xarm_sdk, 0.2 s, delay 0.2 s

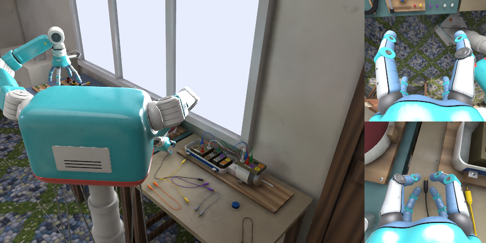R 493 -238 43, 61 -35 -71, -79 -36 -50, 30, tips 0 -21 123, 21 0 123, 0 22 123, -22 0 123. L 407 259 474, 1 0 -100, 0 -100 0, 126, tips 0 73 123, 73 0 123, 0 -73 123, -73 0 123. Base. Camera -930 -368 1046, 86 4 -50, 5 -100 2
right.set_servo_cartesian([493.2, -238.5, 43.5, -144.9, -29.6, -84.8])
right.set_gripper_position(200)
right.move_thumb(0.0, -21.5, 123.2)
right.move_index(21.4, 0.0, 123.1)
right.move_middle(0.0, 21.7, 122.9)
right.move_ring(-21.7, 0.0, 122.9)
left.set_servo_cartesian([406.6, 259.2, 473.9, 180.0, -0.3, 0.0])
left.set_gripper_position(850)
left.move_thumb(0.0, 72.7, 123.1)
left.move_index(72.8, 0.0, 123.1)
left.move_middle(0.0, -72.8, 123.1)
left.move_ring(-72.8, 0.0, 123.1)
base.move(0.0, 0.0, 0.0)

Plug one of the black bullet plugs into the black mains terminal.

right.set_servo_cartesian([494.7, -238.7, 19.3, -144.9, -29.6, -84.8])
right.set_gripper_position(204)
right.move_thumb(0.0, -21.6, 123.2)
right.move_index(21.1, 0.0, 122.8)
right.move_middle(0.0, 22.0, 122.9)
right.move_ring(-21.4, 0.0, 122.8)
left.set_servo_cartesian([406.4, 259.2, 474.0, 180.0, -0.3, 0.0])
